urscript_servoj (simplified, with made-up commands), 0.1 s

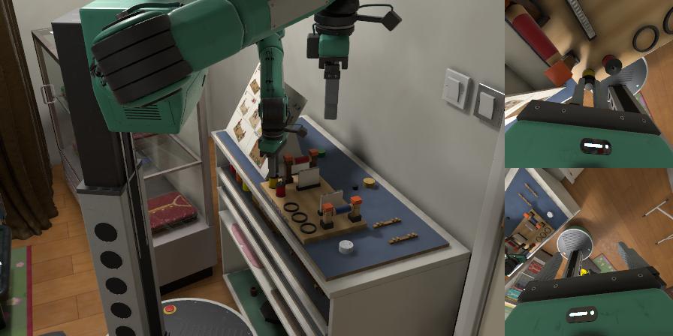R joints 132 61 -110 117 -65 97 -126, 467 -306 559, 0 0 -100, 0 -100 0, 110. L joints 53 59 -107 130 41 -69 68, 304 248 90, 1 0 -100, -27 -96 0, 17. Torso joints 801. Base. Camera 460 -1191 911, -13 86 -49, 99 14 -2
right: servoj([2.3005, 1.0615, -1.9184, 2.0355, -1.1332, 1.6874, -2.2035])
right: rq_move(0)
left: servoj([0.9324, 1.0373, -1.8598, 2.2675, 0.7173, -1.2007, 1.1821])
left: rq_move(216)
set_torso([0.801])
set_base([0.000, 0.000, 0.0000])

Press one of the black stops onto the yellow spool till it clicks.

right: servoj([2.2994, 1.0583, -1.9185, 2.0316, -1.1326, 1.6875, -2.2047])
left: servoj([0.9201, 1.0287, -1.8634, 2.2456, 0.7088, -1.1874, 1.1800])
left: rq_move(234)
set_base([0.000, 0.000, 0.0001])
